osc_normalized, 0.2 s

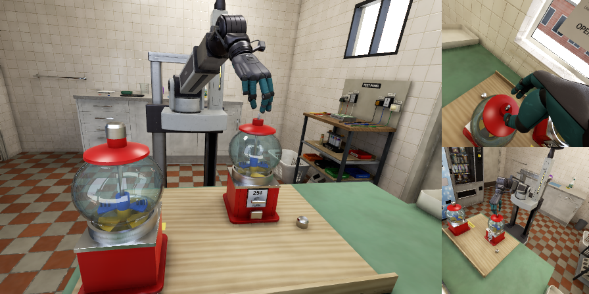R 681 184 330, -3 18 -98, 98 20 0, 43, tips 15 18 122, 24 76 123, 6 76 123, -8 29 71, -17 31 62. Base. Camera 1234 -17 401, -93 17 -32, 16 98 6

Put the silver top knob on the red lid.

[0.074, 0.103, 0.075, -0.054, -0.007, -0.091, 0.08, 0.000, 0.009, 0.000, 0.000, -0.007, 0.003, 0.000, 0.000, 0.000, 0.002, 0.006, 0.023, -0.006, 0.005, 0.027, 0.000, 0.000, 0.000]
